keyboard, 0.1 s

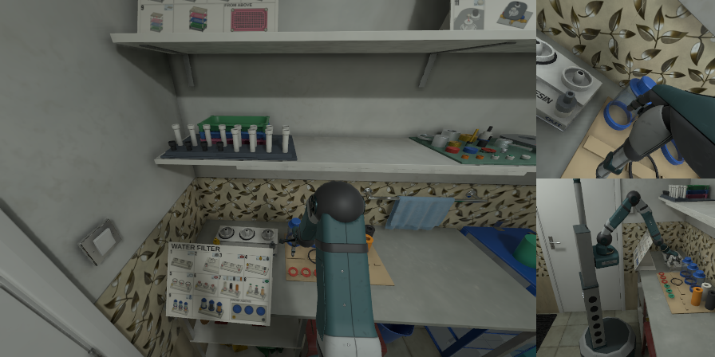R 126 729 605, -10 99 9, 15 -7 99, 67, tips 15 -9 124, 15 103 125, 6 44 74. Base. Camera 847, 0 50 86, 100 0 0

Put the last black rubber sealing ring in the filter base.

> d22 f3 s2 e3 x1
